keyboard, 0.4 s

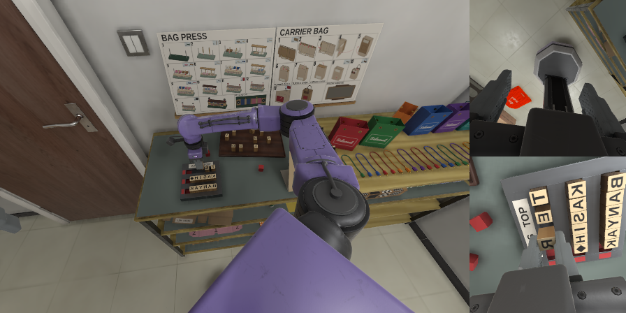R -149 606 451, 0 100 0, 13 0 -99, 21. L -394 287 57, 0 100 0, 69 0 72, 94. Head -46 51. Camera 692, 0 78 63, 100 0 0

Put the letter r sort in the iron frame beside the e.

R> d1 f12 w2 x21
